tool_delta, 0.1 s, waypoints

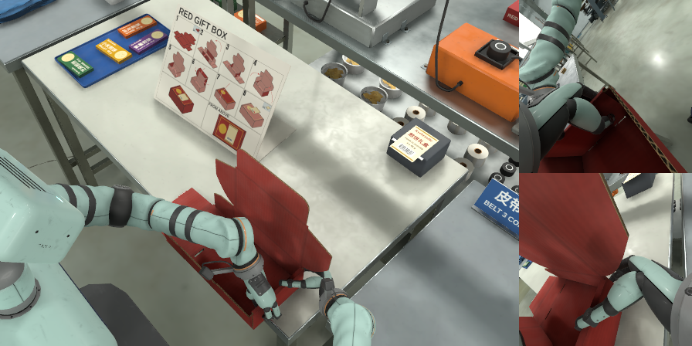R 67 1008 521, -86 30 41, 50 40 77, 77, tips 17 -15 102, 19 84 106, 1 67 105. L -5 1031 440, 0 100 0, -69 0 73, 4, tips 14 -35 101, 17 -51 104, 3 -52 103. Base. Camera 1870, -1 78 62, 100 1 0

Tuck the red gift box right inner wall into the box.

R500499500499499498485t487509502i500501500m501494499 L500498500500500501496t503479489i500518492m501507497 B500501499
